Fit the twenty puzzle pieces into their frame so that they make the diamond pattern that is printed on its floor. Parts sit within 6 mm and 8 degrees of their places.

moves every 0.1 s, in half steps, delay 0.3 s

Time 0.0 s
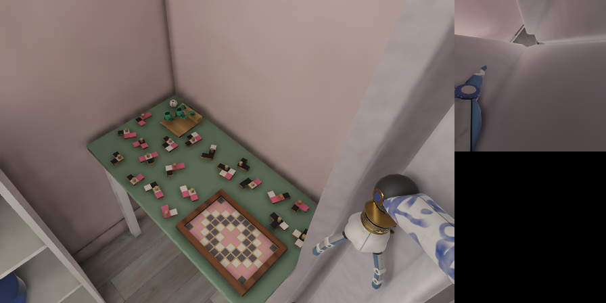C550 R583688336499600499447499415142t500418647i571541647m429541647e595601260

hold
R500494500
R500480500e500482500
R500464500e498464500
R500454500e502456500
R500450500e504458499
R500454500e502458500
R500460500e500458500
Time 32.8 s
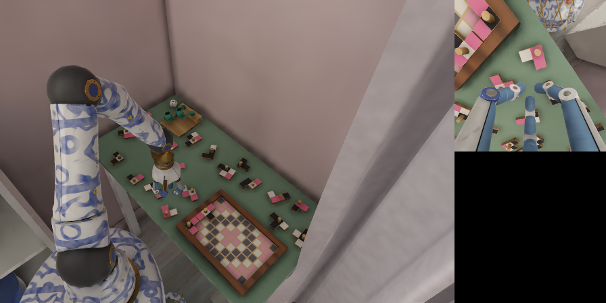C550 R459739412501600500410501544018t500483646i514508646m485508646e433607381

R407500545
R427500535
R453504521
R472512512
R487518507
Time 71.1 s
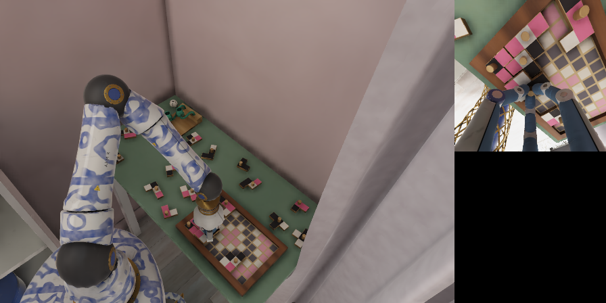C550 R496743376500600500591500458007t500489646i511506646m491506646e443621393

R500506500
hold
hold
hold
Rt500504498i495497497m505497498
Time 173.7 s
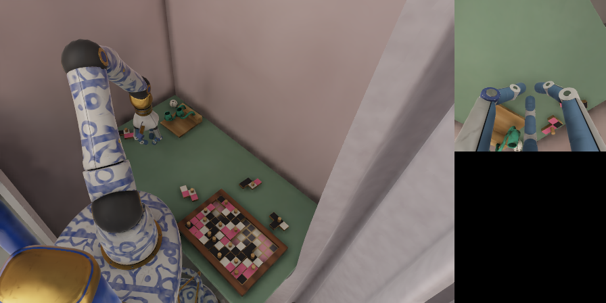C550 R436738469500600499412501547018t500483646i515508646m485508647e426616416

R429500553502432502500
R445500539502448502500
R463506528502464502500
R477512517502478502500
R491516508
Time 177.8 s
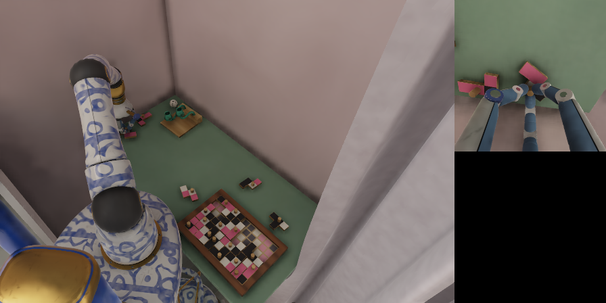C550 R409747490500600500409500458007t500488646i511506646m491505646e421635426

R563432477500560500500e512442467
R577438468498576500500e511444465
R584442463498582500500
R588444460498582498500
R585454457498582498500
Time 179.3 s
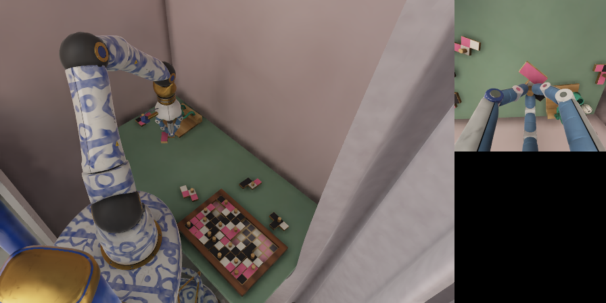C550 R462722461500600501487499599007t500488646i511506646m491505646e431606408

R561532427500582500500e523510514
R557516428500582498500
R552506424498582498500
R549500419498582500500
R547498417500580500500
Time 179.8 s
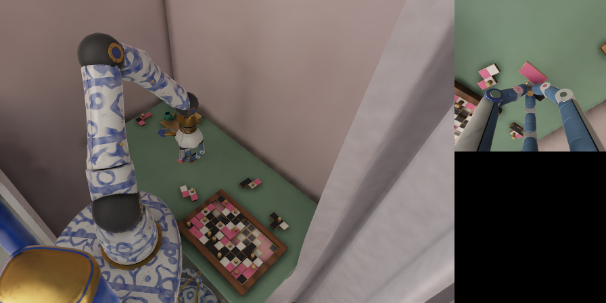C550 R479735442500600500560500580007t500488646i511506646m491505646e438609413

R543498418500580498500
R541500417500580498500e522500500
R536500415500582500500
R532500416498580500500
R524498426498566500500
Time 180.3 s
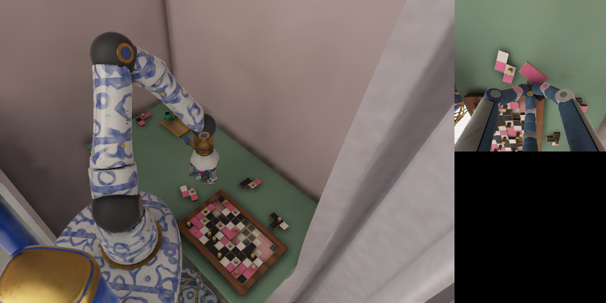C550 R492736420500600500599500514007t500488646i511506646m491505646e445607411

R517500442498552500500t500507496m508494495
R511508461500536498500
R506516476500522498500
R502524487498510500500
R499528496e516524521
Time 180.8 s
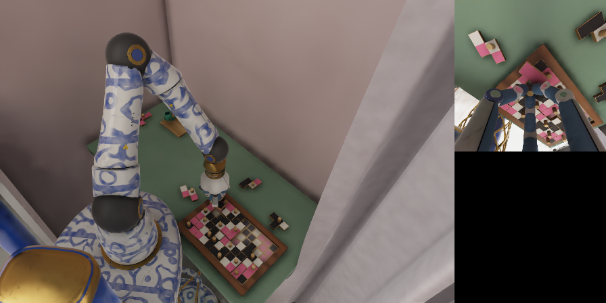C550 R500736400499600500586501450007t500488646i511506646m491505646e454607411

R500520502e511518514
R500508500e505506505
Re502502500
hold
hold
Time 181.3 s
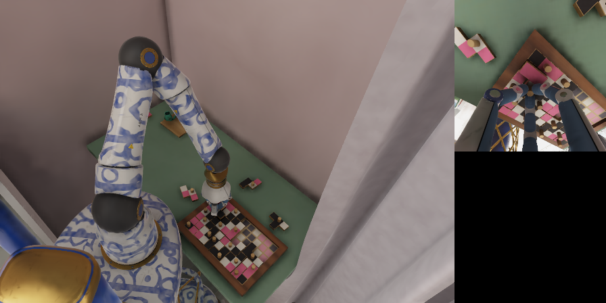C550 R501741397500600499581500441007t500488646i510506646m491505646e459612414

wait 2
R500502500
R500504500
R500508500
R500512500
R500512500
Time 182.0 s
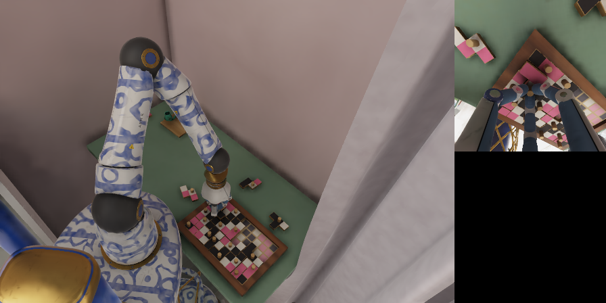C550 R501742397500600500581500441007t500488646i510506646m491505646e459612414

R500508500502498500500
R500506500
R500506500
hold
R500502500
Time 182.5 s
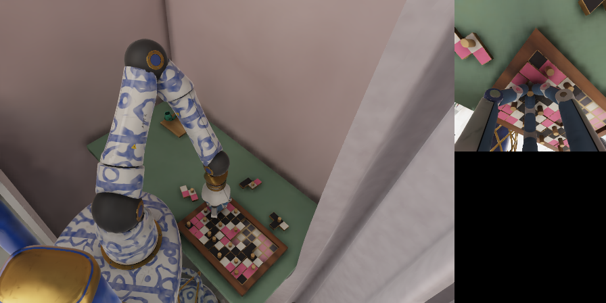C550 R501744397500600500581500442007t500488646i510506646m491505646e461614416

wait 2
Rt500505498i494495496m506496497
Rt500502499i498498499m502499499
Rt500499500i501500500m499500500
Rt500499500i501501500m499501500
Rt500498500i502501500m498501500
Rt500498500i502501500m498501500
Rt500498500i502501500
Rt500499500m497502500
Rt500499500i501501500
Ri501501500
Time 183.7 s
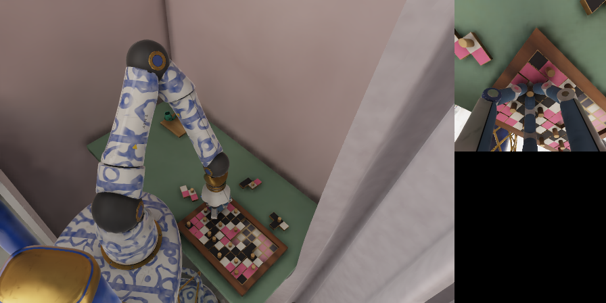C550 R501745397500600500581500442013t500485646i513507646m488506647e462614416

hold
Rt500499500m499501500
hold
R500498500
R500494500
R500490500
R500482500
R500478500
R499484506498496500500
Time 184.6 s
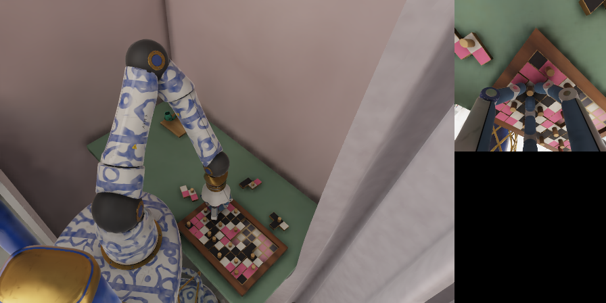C550 R501745397500600500581500442018t500483646i515508646m485509647e461614416

R497490517498490500500
R491488536500474500500
R483482558500458500500
R472488587500440500500e446498505
R463494611500424500500e443506511
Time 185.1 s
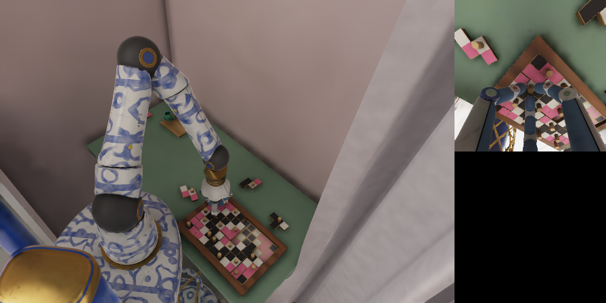C550 R500741398500600500583500445018t500483646i515508646m485509647e458611414

R456494619500416500500e445508509
R453486613500416502500e451504501
R447468614502416502500e451496491
R445450613502416502500e454490485
R442444607502418500500
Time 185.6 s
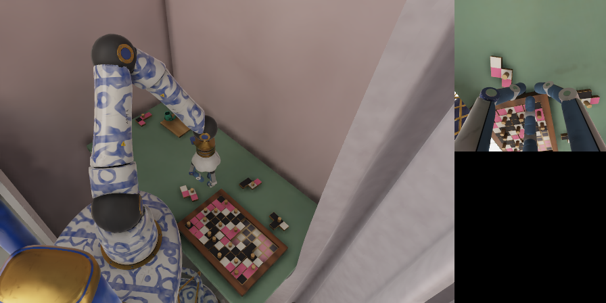C550 R491738426500600499600500509018t500483646i515508646m485509647e444611415

R439444606500418500500
R433442605500418502500
R431448603500418502500
R428468600502418502500
R423490597502418502500e487530525
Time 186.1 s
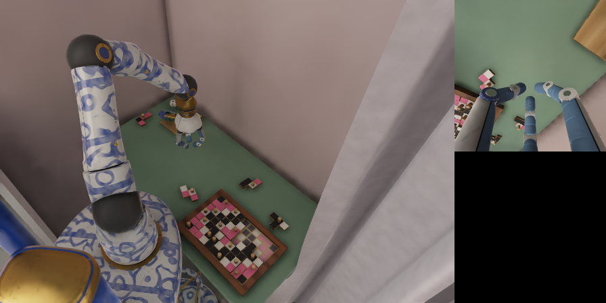C550 R475724456501600499563500578018t500483646i515508646m485509647e432609412

R419500594500416502500
R416504590500416502500
R415502588502418502500
R413502586502418502500
R406502584502418502500
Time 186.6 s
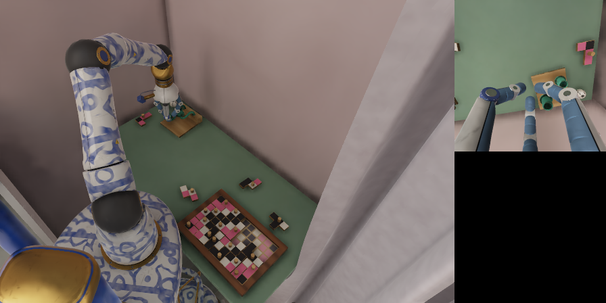C550 R454718482500600499489501599018t500483646i515508646m485509647e428615416

R409502577502420502500
R423504562502432502500
R438514547500446502500
R457542531500464502500
R473566520502478502500
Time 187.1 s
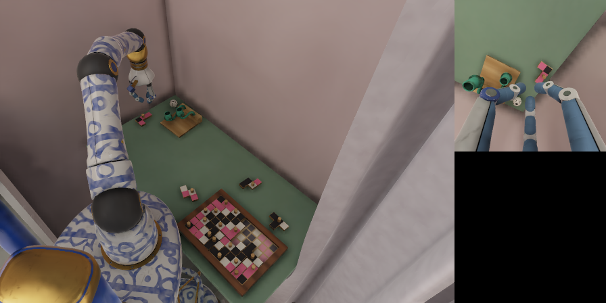C550 R432718503501600499427501568018t500483646i515508646m485509647e427631426

R488560511502490502500
R496540503
R500534500
R500534500
R502532500
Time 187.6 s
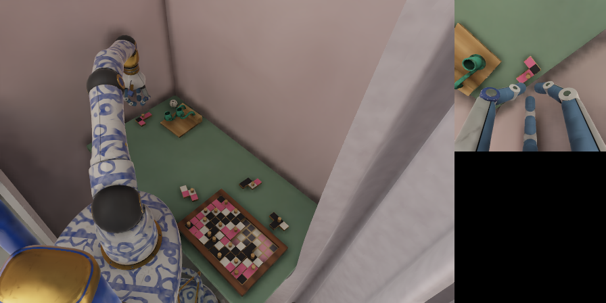C550 R421730511501600500409501542018t500483646i515508646m485509647e426647432

R502532498
R500532500
R500530500
R500520500
R500506500
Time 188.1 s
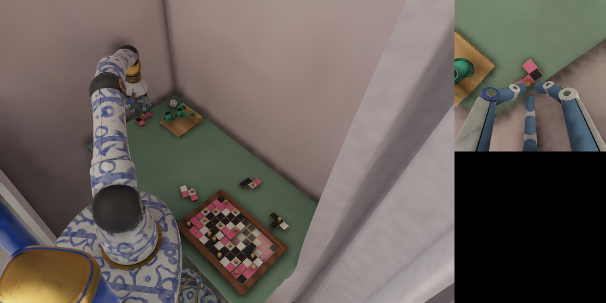C550 R421739511500600500410500543018t500483646i515508646m485509647e426652433

hold
hold
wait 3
R507500503
R511502504
R509506504
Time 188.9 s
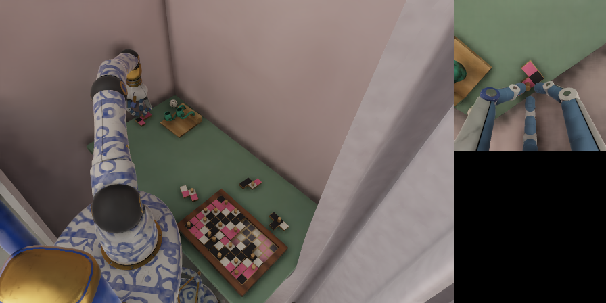C550 R421743511500600500410500543018t500483646i515508646m485509647e426654434

R502512502
R500518500
R500518500e494514501
R502514500
R500510500
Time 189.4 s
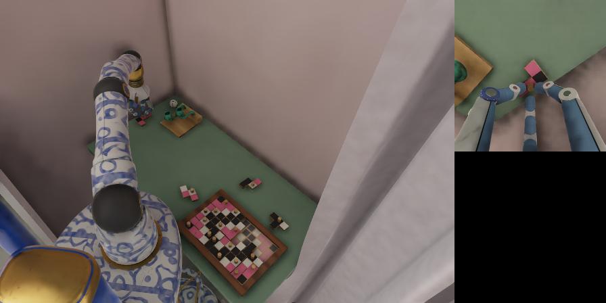C550 R422745511500600500410500543018t500483646i515508646m485509647e427656435

R500504500
hold
Rt500501500i498499500m502499500
Rt500504500i496498500m504498500
hold
Rt500504501i496498500m504498500
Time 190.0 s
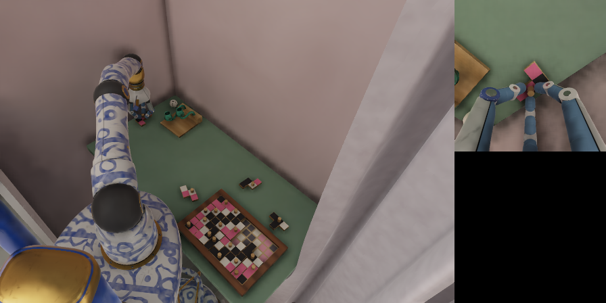C550 R423748511500600500410500543018t500483646i515508646m485509647e427659435

Rt500504501i496498500m504497500
Rt500504500i496498500m505497500
Rt500502498i497498498m504498498
Rt500505496i493496495m507496495
Rt500508495i490494493m510494493
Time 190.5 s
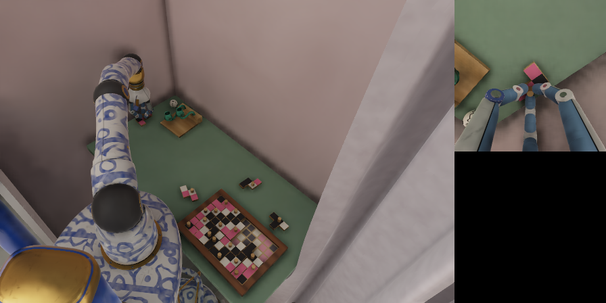C550 R423747511500600500410500543009t500487647i511506647m489506647e427659435

hold
Rt500507497i491495495
hold
hold
R500494500
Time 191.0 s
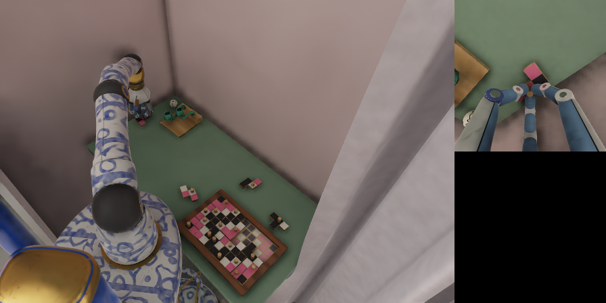C550 R423748511500600500410500543007t500488646i510506646m490506646e427659435

R502474500
R503406495500502500500
R510342488500508500500
R523348471500518500500
R537396452498528500500
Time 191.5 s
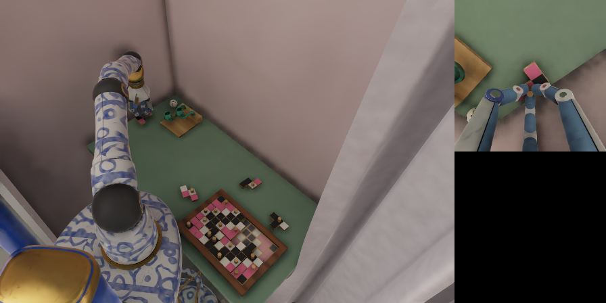C550 R423743511500600500410500543007t500488646i510506646m490506646e427657435

R556448430498540500500e494402450
R568482413498552498500
R575496406498556498500
R577500405498558498500
R579498405498558498500
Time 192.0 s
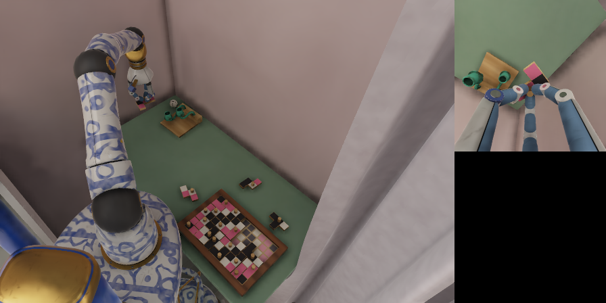C550 R433715499500600501424499565007t500488646i510506646m490506646e426627424

R577498405498556498500
R577500403498558498500
R579504403498558498500
R577524405498558500500e516478478
R579546405498558500500
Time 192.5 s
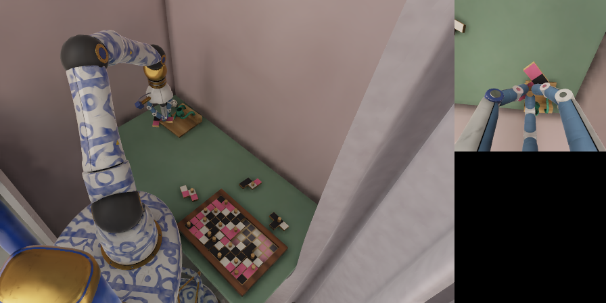C550 R454715473500600501468499595007t500488646i510506646m490506646e429609411

R577554405498556498500
R577556405498556498500
R575556406500556498500
R577554403500558498500
R577538403500558500500e557510511
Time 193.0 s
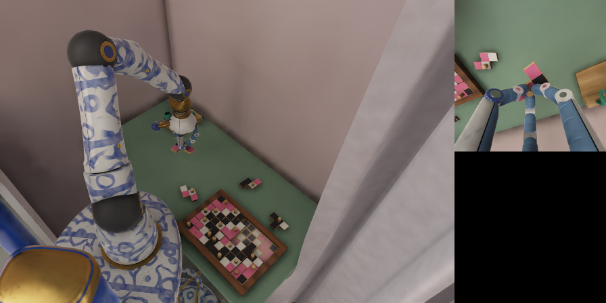C550 R474725447500600500521500598007t500488646i510506646m490506646e436604406

R575522406498556500500
R575510406498554498500
R577502405500556498500
R577498405500558500500
R575500406498556500500
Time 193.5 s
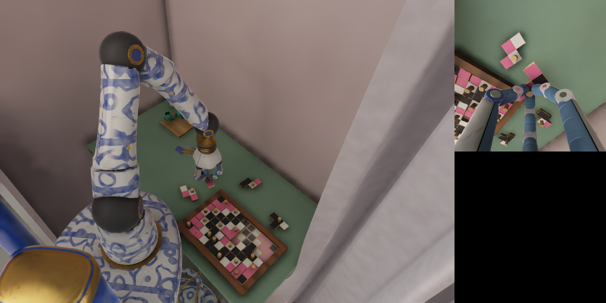C550 R495736422500600500568500573007t500488646i510506646m490506646e451605409

R575500404498556500500
R575500404500556498500
R577500403500556498500e564524494
R577500405498556500500e565530497
R576500408498556500500e567532491
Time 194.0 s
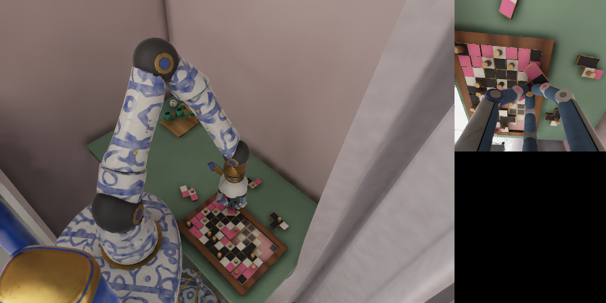C550 R516736396499600500596501528007t500488646i510506646m490506646e469606406

R574500408500556498500t500508496i492494496m509496495e568532485
R562500421500548498500
R549500437500536498500
R533506459498524498500
R518516476498514500500
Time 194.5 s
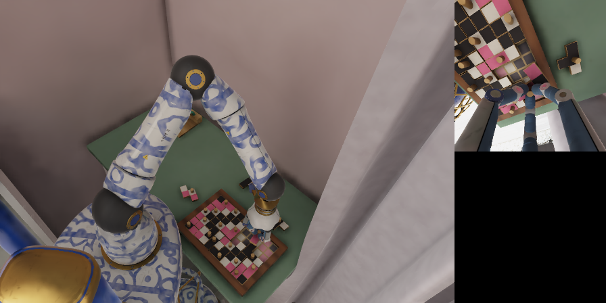C550 R536736371500600500597501475007t500488646i510505646m490506646e488614403

R508524490500506500500
R502528498
R500520500
hold
Rt500507496i491495494m508494495
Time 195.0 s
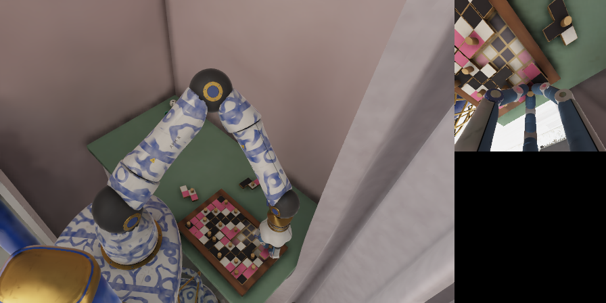C550 R543740362499600500591500459007t500488646i510505646m490506646e497621400

hold
hold
hold
hold
R498502502500504500500
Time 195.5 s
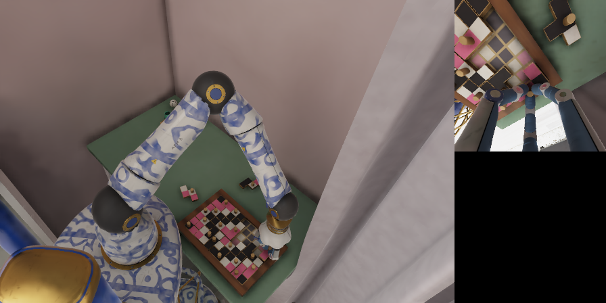C550 R543742362500600500592500460007t500488646i510505646m490506646e499622400

R498504502500508500500
R498508500
R500510500
R502510498
R504508497
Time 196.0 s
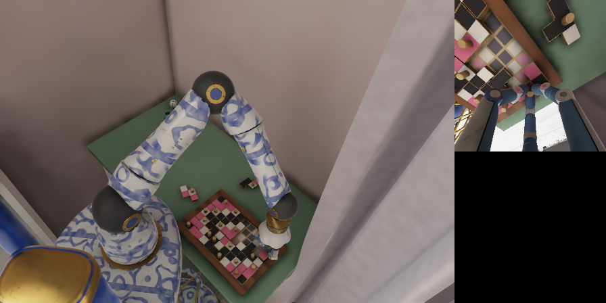C550 R543742363500600500590500457007t500488646i510505646m490506646e499622400

R502506500
R500506500
hold
hold
hold
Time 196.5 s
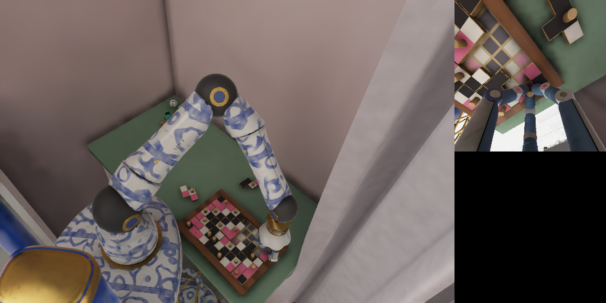C550 R543745363500600500590500457007t500488646i510505646m490506646e500624400

Rt500504499i496498498m504497498
R500500500t500499500i499500500m501500500
Ri501500500m499500500
Rt500498500i501501500m499501500
Rt500498500i502501500m498501500
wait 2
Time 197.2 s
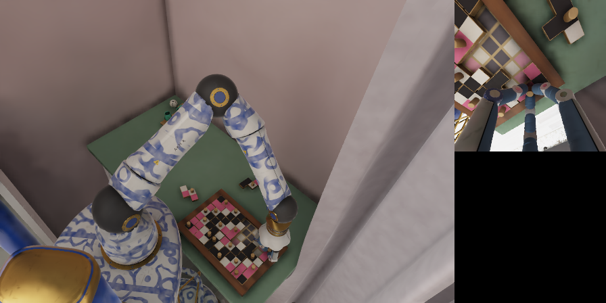C550 R543745362500600500590500457009t500487646i511506646m490506647e501624400

Rt500499500i502501500m498501500
Rt500499500i502501500m498501500
Rt500499500i502502500m498501500
Rt500499500
Rm499501500
hold
R500496500
R500492500
R500486500
R500480500
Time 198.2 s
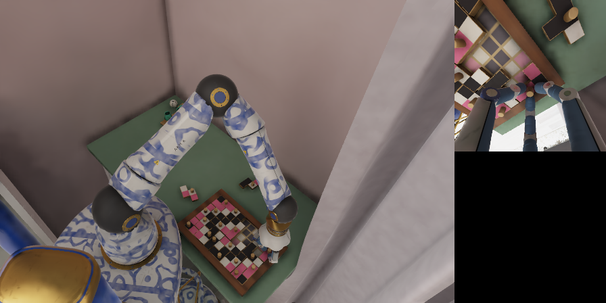C550 R543745362500600500590500457018t500483646i515509646m485508647e501624400

R500482502500498500500
R501490506500494500500
R507490517500486500500
R512484530500474500500
R518484548500460500500e481496518
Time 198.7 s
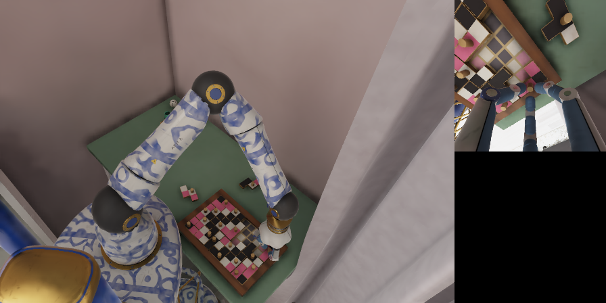C550 R543741363500600500591500458018t500483646i515509646m485509647e499622400

R523492565500444500500
R527498574500436500500
R528500578500434500500
R526500570500440500500
R522500559502450500500
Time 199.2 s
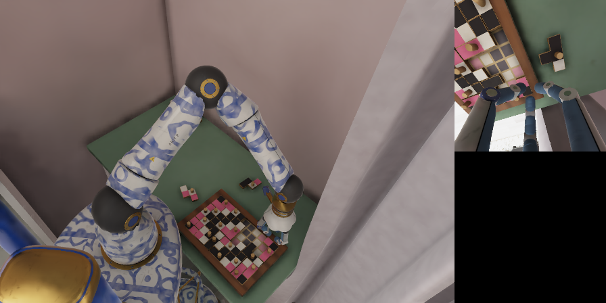C550 R547738375500600500600500493018t500483646i515509646m485509647e495621403

R514504542502464500500
R509508525502478500500
R505514513500488500500
R503518504500494500500
R500518500
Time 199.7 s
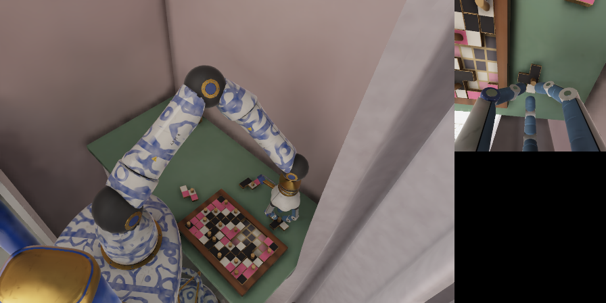C550 R553739391500600500592500538018t500483646i515509646m485509647e494623405

R500510500e501508506
hold
hold
hold
hold
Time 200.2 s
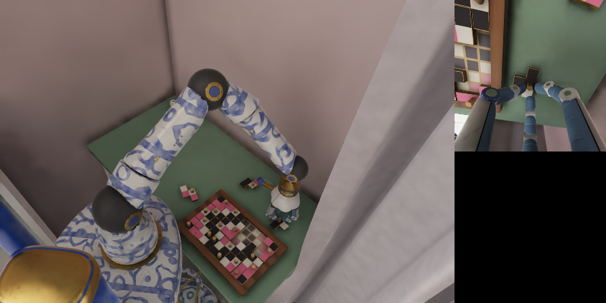C550 R554743392500600500591500542018t500483646i515509646m485509647e496625406

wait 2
R502506498
R503514495
R503520495
R502520498
R500516500
R500510500
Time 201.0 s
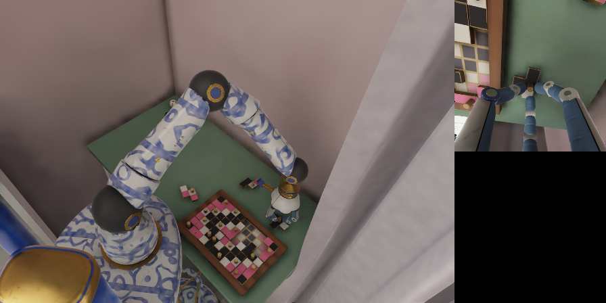C550 R554745391500600500591500542018t500483646i515509646m485509647e496627406

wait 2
Rt500502500i499499500m502499500
Rt500504500i497498500m504497500
hold
Rt500504501i497498501m504497500
Rt500504501i496498501m505498500
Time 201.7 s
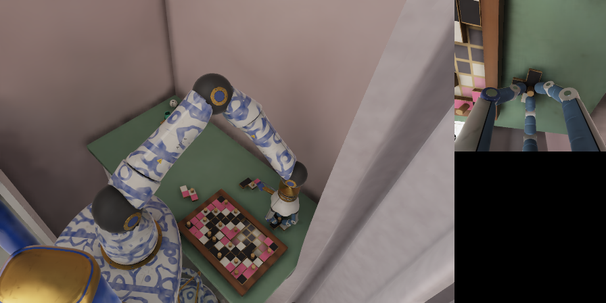C550 R554748391500600500591500542018t500484646i515509646m485509647e498629406

Rt500505500i496498500m505498500
Rt500502498i497498498m503498498
Rt500505496i493496495m507496495
Rt500508495i489494493m511494493
Rm510494494
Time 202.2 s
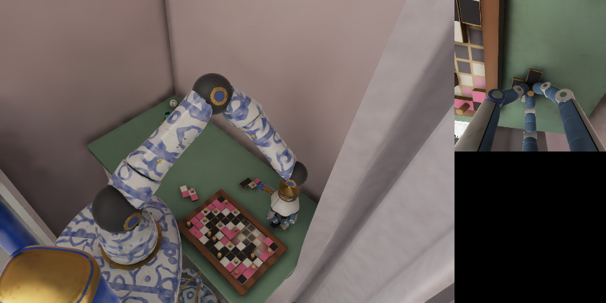C550 R554748391500600500591500542009t500488648i512507648m490506648e498629406

hold
R500494500
R498486500
R496472499
R489460498
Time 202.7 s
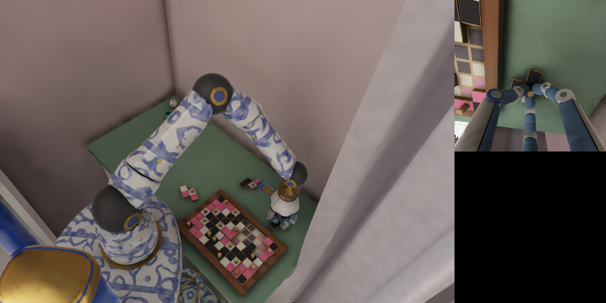C550 R554748391500600500591500542007t500489646i511506646m491505646e498629406

R474452493500498500500
R455452487500496500500
R435470482500494500500
R422488477498494500500e459458490
R426498478498494500500e467468490
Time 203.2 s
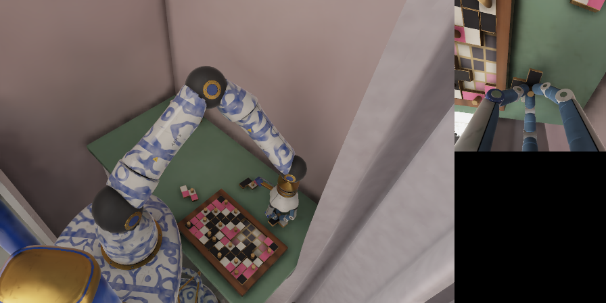C550 R551739390500600500590500543007t500489646i511506646m490505646e494622405

R442500483e477476488
R461508489500498502500e490488492
R478516492500498502500
R489524498
R496528499
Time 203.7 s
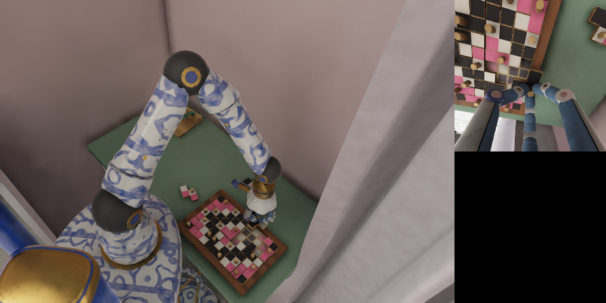C550 R533736385501600500588499547007t500489646i511506646m490505646e484610401

R500520500
hold
hold
hold
hold
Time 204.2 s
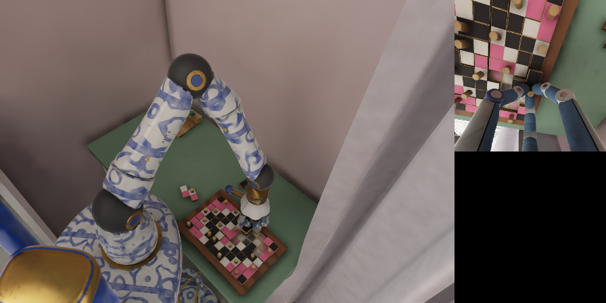C550 R530741384500600500588500548007t500489646i511506646m490505646e487612401

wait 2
R502500498
R503502495500498500500
R501504496
R500506498
R500510500
R500512502
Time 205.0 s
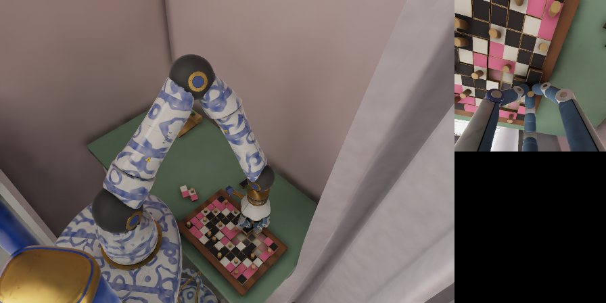C550 R530742383500600500587500548007t500489646i511506646m490505646e487612401

R498508502500498500500
R497506505500496500500
R497506505
R500506502
R500504500
